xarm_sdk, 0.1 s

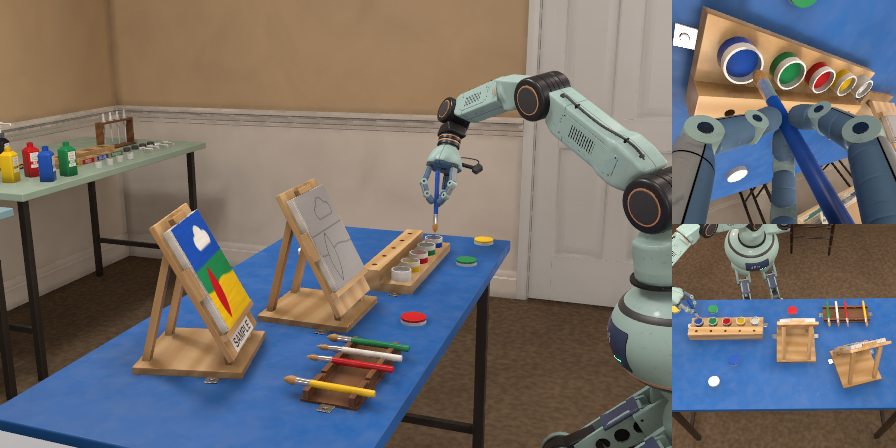R 415 -396 144, 18 52 -83, 28 79 55, 8, tips 0 -11 145, 11 6 145, -11 6 145. Base. Camera 427 1634 608, 12 -96 -25, -99 -12 -1
arm.set_servo_cartesian([414.9, -395.7, 143.5, 146.6, -0.2, 160.5])
arm.set_gripper_position(49)
arm.move_thumb(0.0, -10.9, 144.8)
arm.move_index(11.3, 6.1, 145.5)
arm.move_middle(-11.1, 6.1, 145.4)
base.move(0.0, 0.0, 0.0)

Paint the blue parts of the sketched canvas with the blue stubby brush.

arm.set_servo_cartesian([420.1, -398.6, 126.9, 147.9, -0.2, 160.5])
arm.set_gripper_position(0)
arm.move_thumb(0.0, -11.9, 145.3)
arm.move_index(4.8, 5.1, 142.5)
arm.move_middle(-4.6, 6.1, 142.4)
base.move(-0.1, 0.0, 0.0)
